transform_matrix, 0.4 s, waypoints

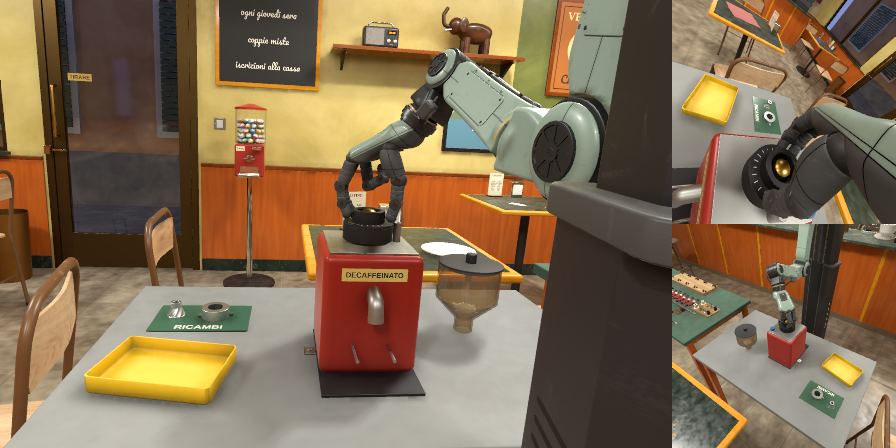R 470 246 277, -1 0 -100, 35 94 -1, 61, tips 19 16 149, 31 96 150, 8 95 150, -13 52 67. Camera -325 216 418, 97 11 -21, 12 -99 5
matrix: -0.938 0.346 -0.008 0.470 0.346 0.938 -0.004 0.246 0.006 -0.007 -1.000 0.277; gripper: 0.061; thumb: 0.019 0.016 0.149; index: 0.031 0.096 0.150; middle: 0.008 0.095 0.150; ring: -0.013 0.052 0.067

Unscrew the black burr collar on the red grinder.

matrix: -0.624 0.781 0.003 0.471 0.781 0.624 0.001 0.247 -0.001 0.003 -1.000 0.277; gripper: 0.059; thumb: 0.019 0.017 0.149; index: 0.031 0.095 0.150; middle: 0.008 0.096 0.150; ring: -0.013 0.048 0.078
